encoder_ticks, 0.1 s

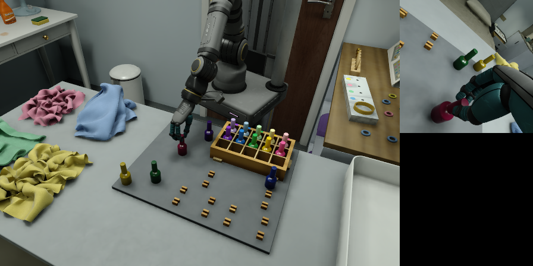R joints -10 8 10 127 -56 18 74, 464 111 866, 0 0 -100, 100 -8 0, 8, tips 13 30 104, 20 49 105, 6 51 105. Torso joints 473. Base. Camera 948 589 1439, -59 -50 -64, -65 76 1
1936,2142,2161,3488,1409,2257,2886,8,13,30,104,20,49,105,6,51,105,473,0,0,2048

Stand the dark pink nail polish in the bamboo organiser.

1959,2109,2185,3477,1510,2283,2784,0,14,42,100,19,44,103,5,44,102,473,0,0,2048
